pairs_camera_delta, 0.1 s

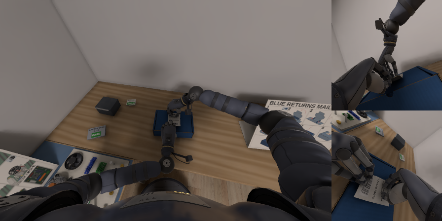R 51 31 700, 5 62 78, -96 -19 21, 13, tips 15 32 125, 21 59 124, 4 61 125, -12 61 122, -28 64 109. L 46 83 645, 18 -31 94, 6 95 30, 0, tips 15 -37 123, 21 -48 125, 5 -50 124, -13 -47 122, -28 -49 109. Base. Head -1 52. Camera 664, 0 -61 -79

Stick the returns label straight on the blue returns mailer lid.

R: position x=-1 y=+7 z=+7 rotation rx=-0.2 ry=+0.2 rz=-0.1 grip=+2 thumb thumb_x=+0 thumb_y=+1 thumb_z=+0 index index_x=+0 index_y=+2 index_z=+1 middle middle_x=-1 middle_y=+1 middle_z=+0 little little_x=+0 little_y=+0 little_z=+0 | L: position x=+0 y=+0 z=+1 rotation rx=-0.1 ry=+0.0 rz=-0.1 thumb thumb_x=+1 thumb_y=-8 thumb_z=-3 index index_x=-1 index_y=+6 index_z=-3 middle middle_x=+0 middle_y=+2 middle_z=-1 ring ring_x=+1 ring_y=+1 ring_z=-1 little little_x=+0 little_y=-1 little_z=+0 | base forward=+0 left=+0 turn_left=+0.0
